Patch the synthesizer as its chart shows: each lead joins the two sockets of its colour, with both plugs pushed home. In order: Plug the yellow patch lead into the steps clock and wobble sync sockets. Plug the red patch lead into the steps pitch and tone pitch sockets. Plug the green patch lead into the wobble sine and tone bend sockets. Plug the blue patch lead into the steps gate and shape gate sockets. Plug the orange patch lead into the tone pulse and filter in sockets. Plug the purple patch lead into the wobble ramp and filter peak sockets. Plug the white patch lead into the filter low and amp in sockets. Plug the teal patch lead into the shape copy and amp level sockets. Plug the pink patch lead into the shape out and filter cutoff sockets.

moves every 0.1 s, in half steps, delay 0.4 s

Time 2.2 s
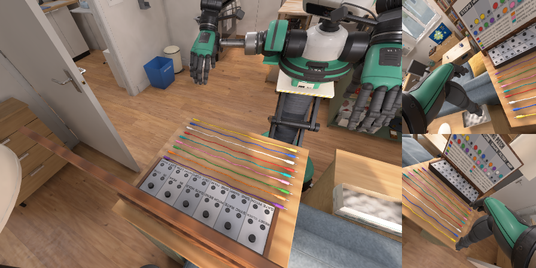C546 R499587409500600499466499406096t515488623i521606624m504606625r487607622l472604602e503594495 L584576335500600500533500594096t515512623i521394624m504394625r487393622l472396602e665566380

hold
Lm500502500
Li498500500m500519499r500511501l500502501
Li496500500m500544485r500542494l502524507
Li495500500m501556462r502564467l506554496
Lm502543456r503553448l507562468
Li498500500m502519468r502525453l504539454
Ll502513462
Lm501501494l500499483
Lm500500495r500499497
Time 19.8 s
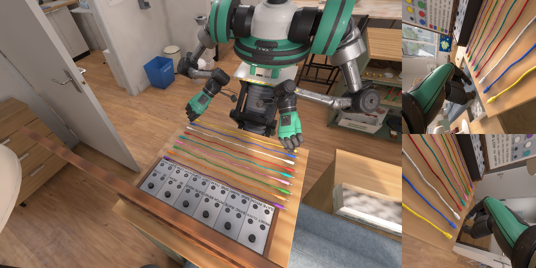C546 R477643408451583526453500412007t515531624i516562625m506544574r490540566l478539560e470623488 L576642358549583474546500589007t515469624i515437626m506456574r490460566l479461559e645623397

R513520531505500526500 L514520529484500481500
R512528533506500528500 L515528532481500479500e499512519
R513534531506500526500e523516518 L513534531482500482500e500520532
R511540522503500519500e533522525 L510540524486500486500e501520539
R507540514502500510500e533520525 L505542513493500491500e503518540
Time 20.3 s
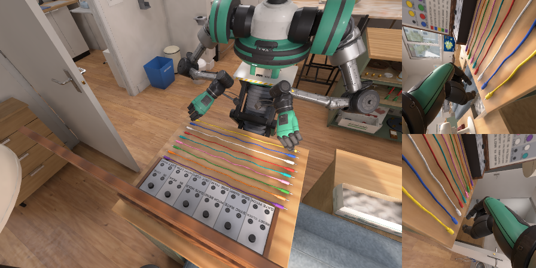C546 R479645413440575528453496412007t515531624i516562625m506544574r490540566l478539560e470623489 L578645363557575467546503589007t515469624i515437626m506456574r490460566l479461559e645624398

R503532508e525514519 L502534505e501512533
R502524501e518508514 L501522503e503508523
R500512500500500500500 L500510500
Rt503500500
R498504499500500500500
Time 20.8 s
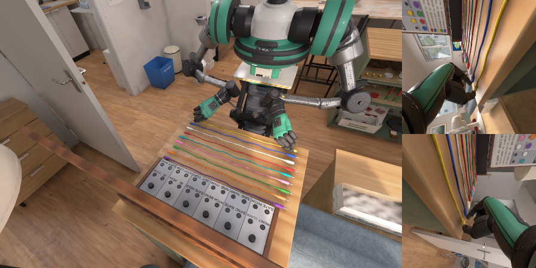C546 R481654419430564531454492412007t515531624i516562625m506544574r490540566l478539560e476627494 L581654368565564460547508588007t515469624i515437626m506456574r490460566l479461559e645628405

Rt504499500
Rt505500500
R497506501t506500500 Lt503501500
R495506502i499501500e506502511
Rt507500501e508502512
Ri499502500
Rt508500501 Lt503501501
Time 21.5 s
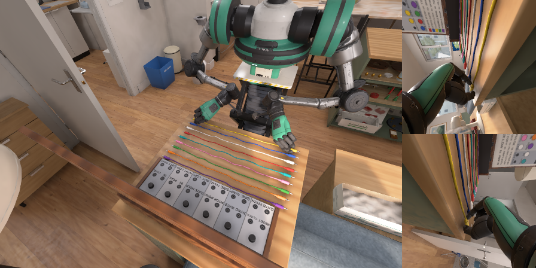C546 R481656418430564531454492412007t512531624i515562625m506544574r490540566l478539560e478628495 L581656368565564460547508588007t513469624i515437626m506456574r490460566l479461559e645629408

Rt509500501i500501500
Rt506502501i500498500 Lt502499501i500503500
R496508500t504505500i501496500 Lt502496500i501506500
Rt503505500i500496500 Lt501495500
Rt504506500i501495500 Lt501494500i501506500
Rt504506500i501494500 Lt501494500i500506500
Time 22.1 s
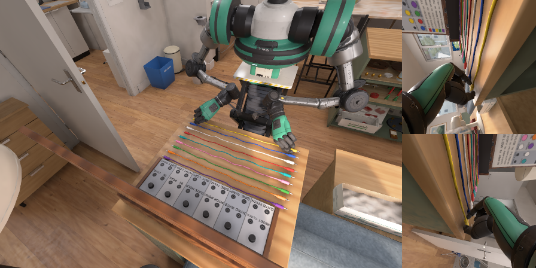C546 R481656419430564531454492412007t512531624i515564625m506544574r490540566l478539560e480628496 L581656368565564460547508588007t514469624i515437626m506456574r490460566l479461559e645629408

Rt503506500i501494500 Lt502498499i500503499
Rt503506500i501493500 Lt502494498i501507497m500500499r500500499l500500499
Rt503504499i501495498 Lt503489496i502511495m500500497r500500497l500500497
Rt504508497i502491496m500500499r500500499l501500499 L498502499t503487496i502512495l501500497
R495508502t504513495i503486494m500500497r500500497l501500497 Lt503487496i502512496m500500497r500500497
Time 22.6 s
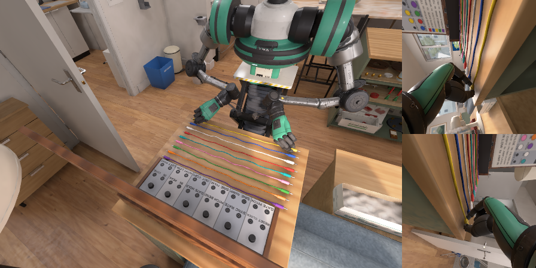C546 R481656418429564531454492412001t512536625i515560626m506544574r490540566l478539560e480628496 L581656368565564460547508588000t513465625i516443626m506456574r490460566l479461559e645629408

Rt504513495i503484494 Lm500500497r500500497l501499498
Rt503512496m500500497r500500497 Lm500500497l500500498
Rm500500497r500500497l501501497 Lm500500497r500500497l500500498
Rm500500497 Lt503487496m500500497r500500497l500500498
Rm500500497r500500497
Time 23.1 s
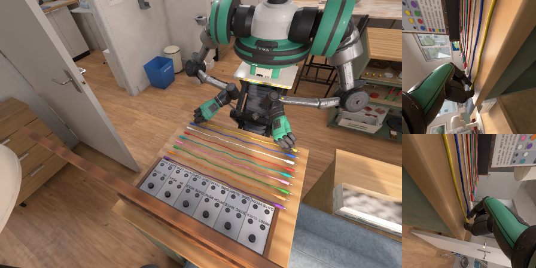C546 R480656418429564530454491412000t513539624i516559626m506544572r490540564l479539558e480628496 L581656367565564460547508588000t513464624i516444625m506456571r490460563l479461556e645629408

Rm500500497r500500497l500500498 Lm500500497r500499498l500499498
R498502504 L498498499e501502507
R498498504m500500497r500501497l500500498e510504508 L498492499e499506513
R497492501e515508511 L498486499m500499498r500499498l500499499e499506513
R499486502m500500497l500501499e514506508 L500482500t502491497i501508497m500499498e499506513
R503482499497500497500t502508498i501489497r499501499l500501499e512504507 L499482502500500504500t502494498i501505498r499498499e500504515
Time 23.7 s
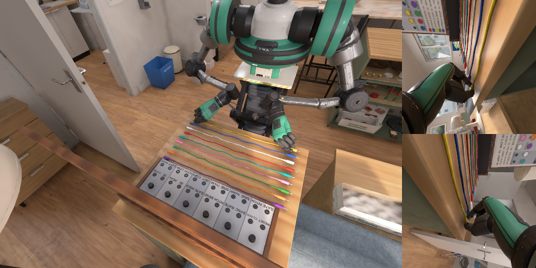C546 R480656418429564530454491412000t513539624i516559626m506544568r490540560l479540554e480628496 L581656367565564460547508588000t513464624i516444626m506456566r490460558l479460553e645629408

R505480498493500491500t501505499i500493498m500501499r499502500e515506511 L497482503502500510500m500500501r499499501l500500501e503504519
R502478494491502485500m500500501l500501500e520506515 L496480500507500516500m500501502e503506525
R498476488489502480500t501507498m500500502r500501501l500500501e528508516 L490476494509500521500r500500502e498510532
R487472469484502476500r500500501e529512503 L483472473511498526500e487512527
R477472451483500473500e519512484 L478472454513498531500e480510507
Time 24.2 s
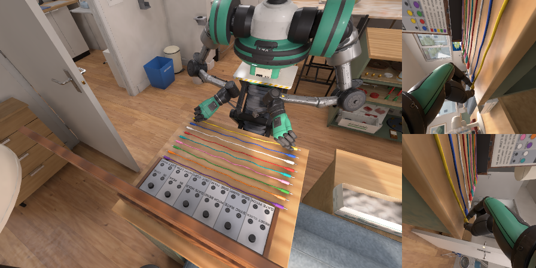C546 R480654419430565530454492412000t513538624i516558626m506544564r490541557l479540552e483630499 L580652368564565460547508588000t514465624i516444626m506455563r490458556l478459551e645630412

R480470444482500471500e510512470 L477470441513498531500
R488468445482502471500t502508497i502492497 L482468434513500531500t501493498i501507498m500500501l501500501
R497466449480502470500t501507498i501493498 L490468440514500534500t501492498i501509497m500499500r500500499l501500500
R503466456480500470500 L498468447512498533500t501490498i501510497m500499499l501500499
R510468461482500471500r500500501l501500501 L503468456512498533500t501489497i502511496m500499498r500499498
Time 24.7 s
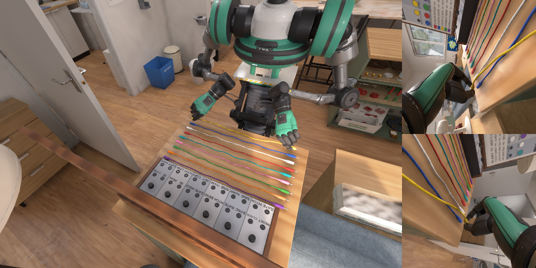C546 R478647410448583521451491414000t513537625i516558626m506544565r490542558l478541553e489633497 L576646361547583469544509589000t514465624i516444625m507456565r490458559l478459553e642633416

R515470463482502471500m500500501 L507470462512498533500t501493498i501507498m500500498
R519470465480502470500 L513472469512498533500t501494498i501506498m500501500
R523470466480500470500 L517474475515498532500m500501501r500501501l500500501e510496502
R528474468482500471500 L519474480515498532500m500501502e513496501
R531474467483502469500e512504470 L517474479513498531500
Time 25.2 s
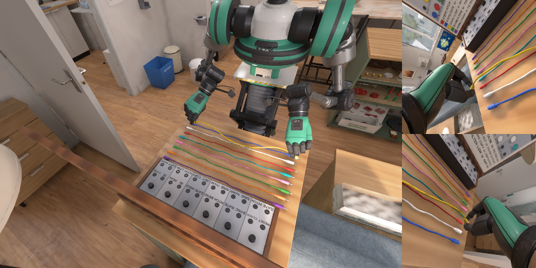C546 R479639398471595507447490416000t513537625i516558626m506544565r490542558l478541553e493636489 L573639348522595480540510591000t514464625i516444626m507455565r490458558l479459552e639634414

R525476454485502468500e499498456 L510476470516498530500
R517478438490502468500e482490445 L502476453519498527500
R516480431492502466500e471484440 L495480444523498527500
R518482430492504466500e467480443 L491482442524496525500
R522482431495504465500t502509497i502491497m500500499r500500499e468478446 L490482446524496525500
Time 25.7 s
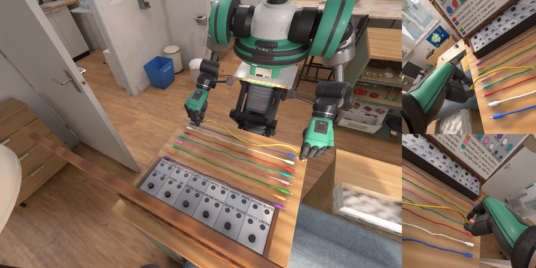C546 R488631387502599488443492418000t513537625i516558626m506544566r490542559l479541553e498638478 L576631341490599495535509593000t514465624i516444626m507456566r490458558l478459553e639634414

R523482434495504465500t502510497i502490497m500500498l500500499e471476449 L488482452525494523500
R527484433495506465500t502512496i502489496r500501498l500501498e475476455 L483484456525494523500
R532486433495508465500t502512496i502488496m500500498r500501498e482476456 L478486459525494523500
R535486432497508466500t502514495i502487495r500501498e494480456 L475486461526492521500
R538490434497508466500m500501498l500500499e497480460 L472488469526490521500
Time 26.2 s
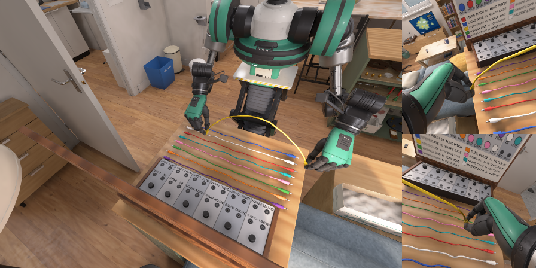C546 R494626370529594482440504420000t513537625i516558626m506544566r490542559l479541553e492633465 L573626328468594514532497595000t514465624i516444626m507456566r490458558l478459553e630632403

R546490435495510465500t503513496e490478466 L464488477523490523500
R553490435494512467500e483474469 L455490484523490523500
R561492436493512469500e484474470 L447492493521488522500e466496493
R564496440492510473500e488474471 L443492502518488520500e485500500
R557498452493508480500e492480477 L450494510513492516500e493504506
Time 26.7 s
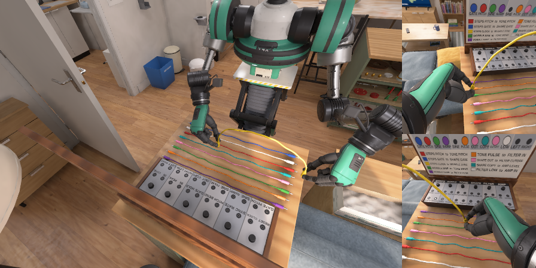C546 R503622351556579476439520423000t512538624i517557626m507545563r490543556l478542551e488627452 L566622318448579533528479594000t514465624i516444626m507456566r490458558l478459553e620627391

R543498468495508485500e496486483 L461496510508494512500t501493498r500500501e498504506
R523500486e499494493 L478498506503496508500t501494498e500504504
R506500496t504511496i501489496 L495500502501498503500
Rt503507498i500493498
Rt503506498i500494498m500499502r500500501l501500501 Ll500500501
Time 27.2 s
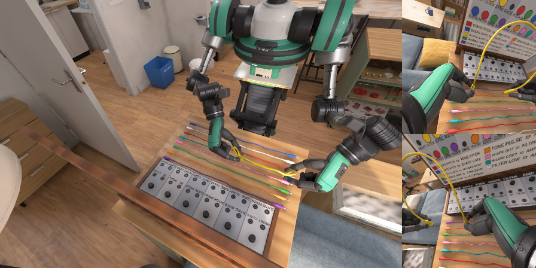C546 R521619333573559466439533428000t512538624i517557626m507545563r490543556l478542551e484620443 L551619317430559540525467591000t514465624i516444626m507456566r490458558l478459553e613627390

Rr500499502
Rm500499503l501499502
R500500500 L500498500
R499500487498498504500e491486490 L489498491496504500500
R498498469498494510500e482468475 L475498481490510498500
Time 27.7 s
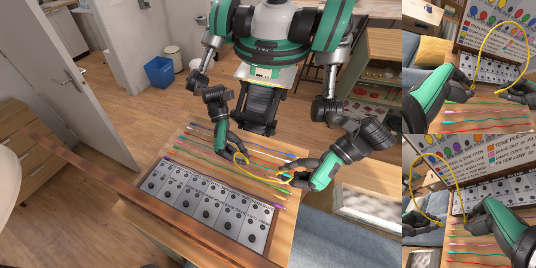C546 R522619332574557464439534428000t513537624i516558626m507545563r490543556l478542551e484619443 L549619318428557540524466591000t514465624i516444626m507456566r490458559l478459553e613627390

R496498446498492516500t501507498i501493498r500500501e481448457 L459498468484516498500
R492498430495490522500t501509498i501491497e492440447 L449498455479518498500
R490498424495488524500t501510497i501490497m500500499r500500499l500501499e510442444 L444498451475520498500t501492498i501507498
R488498424494488526500t502511497i502489496m500501498r500501498e523448445 L446498452475520498500t501491498i501508497r500500499l501500499
R485504427494488526500t502512496i502487496e532452448 L451502452475520498500t501490497i502509496m500499499r500499498l501500498
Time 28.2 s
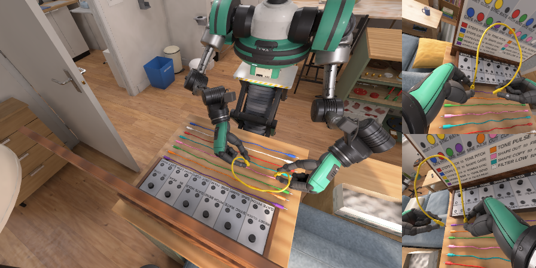C546 R522619328572560465439531427000t514537624i516558626m507544566r490542558l479541553e483616440 L547619316430559541527469591000t514465624i516444626m507456566r490458559l478459554e612625388

R480514433494490526500t502513496i502486495r499501498l500500499e536454454 L456512449473520497500t501489497i502511496m500499498e486450460
R479528441493490523500i502487495m500500499e537460463 L463524448473520497500t501488496i502512496r500499498l500499498e489448463
R482542454493490521500e534468471 L473538450475518498500t502487496m500500498
R488550471497494514500e521480481 L483548469484512498500
R496546490e511496494 L492552488492504499500r500500499
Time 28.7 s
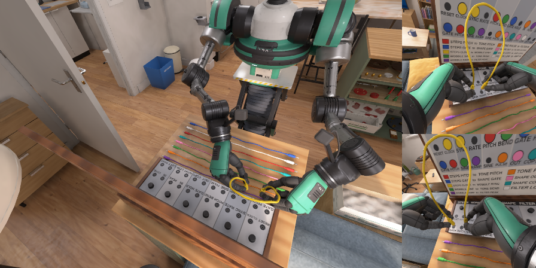C546 R518620307560574470443514419000t513538624i516557626m507545564r490543557l478541552e488598423 L532620302440570540547490588000t513464624i516445625m507456565r490458558l479459552e604612375

R497538501499502502500e504506500 L499544497
R501524503t502510497i502491497m500500499e502504501 L502528501
R501514503t502506498i501495498m499500500 L502514501t502491497i501508497
Rt502507498m500499501r500499501l501500501 L500506500t502494498i501505498
Rm500499502r500499502 Lm500500501r500500501l500501501
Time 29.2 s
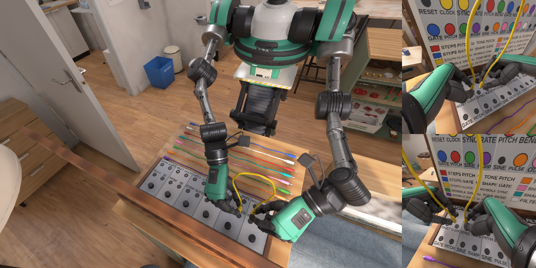C546 R514631298553580471447505415000t513537624i516557625m507545563r489543556l478541551e493594418 L527630293446576536557501582000t513464624i516445625m507455563r490457556l478458551e600605371

R500500500m500499502l501500502 Lm500500502r500501502l500501502
hold
hold
Lm500501502r500500501
hold
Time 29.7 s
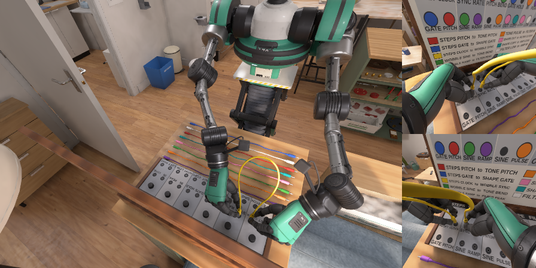C546 R514634299552580471447504416000t513537624i516558625m506544564r490542557l478541552e493594419 L527634293446576536557502582000t513465624i516444625m507455563r490457556l478458551e600606372

R502498501
hold
hold
hold
hold
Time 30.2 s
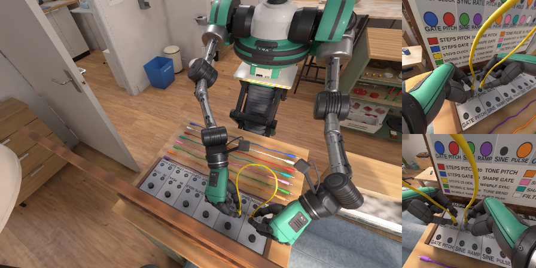C546 R514634299552580471447504416000t513537624i516558625m506544565r490542558l479541553e493594419 L527634293446576535557502582000t513465624i516444625m507456566r490458559l478459553e600606372

R500500500501500503500 L500502500498500495500
R499502502503498503500 L500504500498500490500
R501506503e497490497 L500504500
R502508501e494490498 L500506500499500497500
R498506499 L499508502
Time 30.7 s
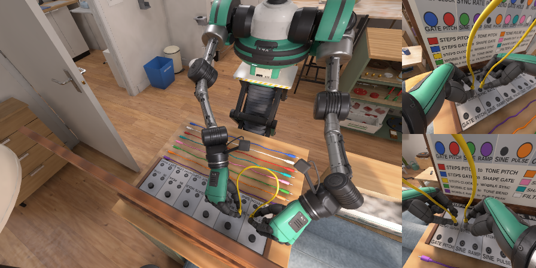C546 R514634299552580471447504416000t513537624i516558625m506544565r490542558l479541553e493594419 L527634293446576535557502582000t513465624i516444625m507456567r490458559l478459553e600606372

R499506502 L499508502
R500504500 L500504500
R500506500 L500504500
hold
Rt500508498i501492498m500500501
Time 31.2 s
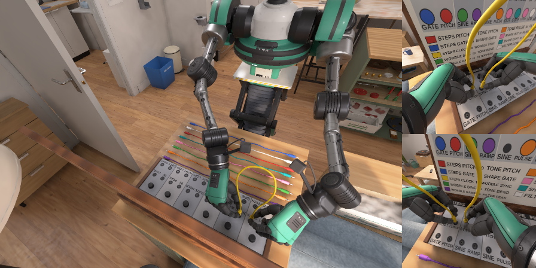C546 R514636299551581472447504415000t513537624i516558625m506544565r490542558l479541553e493593418 L527636293449579534557500582000t513465624i516444625m507456567r490458559l478459553e600606372

Rt500509497i501491498m500501500l500500499 L500502500
Rt500510497i501490497m500501499r500501499 Li501506498l501500501
Rt501512496i502488496m500501498r500501498l500500498 Lt501492498i501507498m500500499l501500500
Rt502513496i502487496 Lt501491497i501509497m500499498r499499499
R500504500i502487495 L500502500t501490497i501510497r499499498l500500498
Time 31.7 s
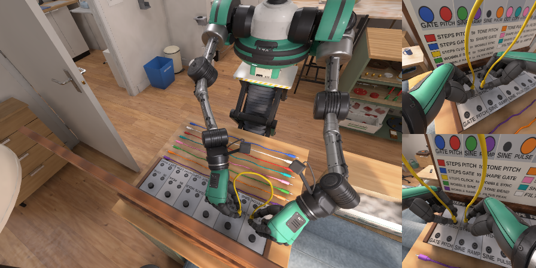C546 R514636299551581472447504415000t513538624i516558626m506544566r490542558l479541553e493593418 L527637293449579534557501582000t514465624i516444625m507456567r490458559l478459553e600606372

R500508500m500500499r500500499 L500506500t502489497i502511496m500499498l500499498
R500510500t502513495 L500508500t502488496i502512495m500500498r500499498
R500512500e498496499 L498510499t502487496
R500514500e498494499 L498512499i501511496
R498514499 L498512499
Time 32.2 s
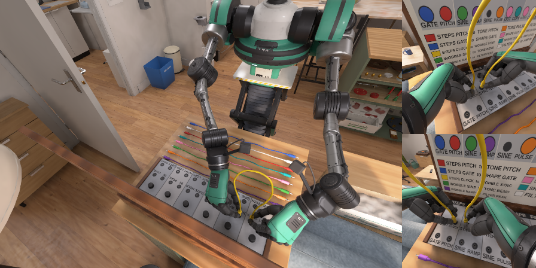C546 R514636299551581472447504415000t513538624i516557626m506545564r490543557l478541551e493593418 L527637293449579534557501582000t514464624i516444625m507455565r490457558l479459553e600606372

R500512500 L500512500
R500510500
L500508500
hold
hold
